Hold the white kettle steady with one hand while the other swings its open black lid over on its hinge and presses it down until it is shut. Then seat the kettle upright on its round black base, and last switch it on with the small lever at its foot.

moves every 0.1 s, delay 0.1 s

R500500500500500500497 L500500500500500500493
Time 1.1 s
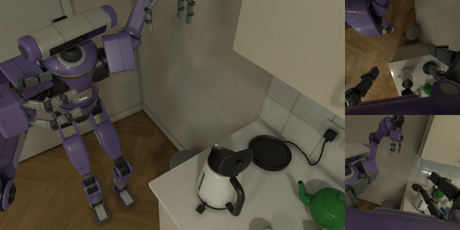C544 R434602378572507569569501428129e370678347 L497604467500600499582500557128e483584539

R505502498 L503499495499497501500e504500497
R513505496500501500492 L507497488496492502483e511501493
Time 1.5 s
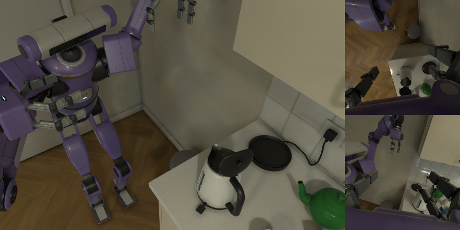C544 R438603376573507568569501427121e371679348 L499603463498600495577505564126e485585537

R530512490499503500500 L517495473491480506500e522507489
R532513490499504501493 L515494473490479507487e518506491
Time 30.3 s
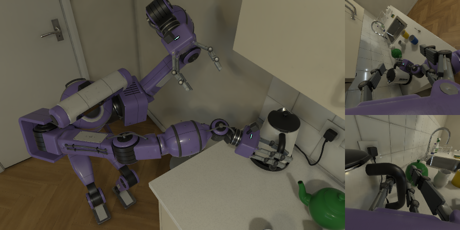C544 R601690392592518466463517409031e462686398 L525620414555556439419553476100e517648502

hold
R499500501
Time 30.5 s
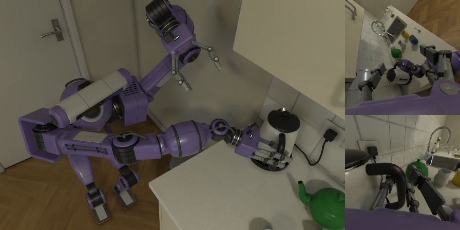C544 R601690393592518466463518409031e462686398 L524620414555556439419553476100e517648502

hold
R500502501498500500520
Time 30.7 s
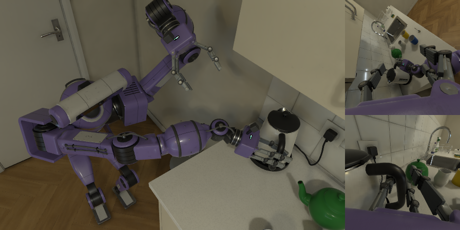C544 R601690393592518466463518409031e462686397 L525620414555556439419553476100e517648502

R500501501493500502500
R500500501491500503500
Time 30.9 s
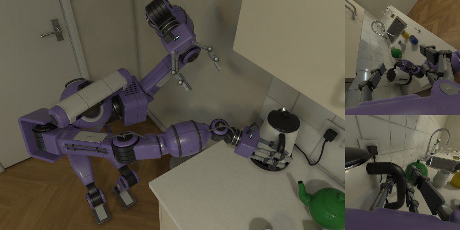C544 R601690393592517465463512408029e462686398 L524620414555556439419553476100e517648502

R500499500489500503500
R500498498489500503500
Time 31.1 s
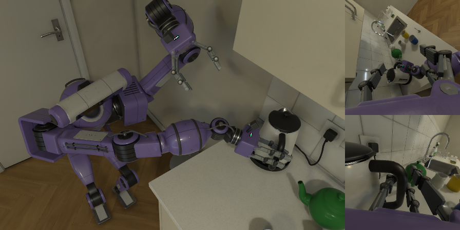C544 R601690393592517464463504407040e462686399 L524620414555556439419553476100e517648502

R500498499494500502500
hold
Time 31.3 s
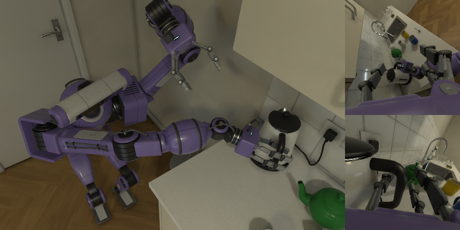C544 R601690393591516462463495407054e462685400 L524620414555556439419553476100e517648502

R500500500500500500500
hold
